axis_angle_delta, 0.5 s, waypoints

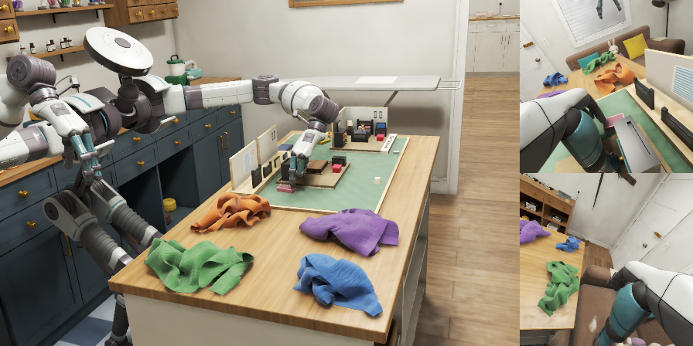R 523 -605 300, 1 1 -100, 93 -36 1, 119, tips 21 -14 152, 30 130 154, 6 130 155. L 785 89 51, -21 -3 -98, -6 100 -1, 47, tips 21 -12 153, 21 -104 155, 9 -54 93. Base. Camera 1431 -1428 670, -43 83 -34, 90 44 -7

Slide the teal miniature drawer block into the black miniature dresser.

right position: 0.0 0.0 0.0; thumb: 0.0 0.0 0.0; middle: 0.0 0.0 0.0
left position: -0.2 0.0 0.3; rotation: -0.69 0.70 0.16 0.2; gripper: 4.6; thumb: 0.0 0.0 0.0; index: 0.0 0.0 0.0; middle: 0.0 0.0 0.0
base: 0.0 0.0 0.0
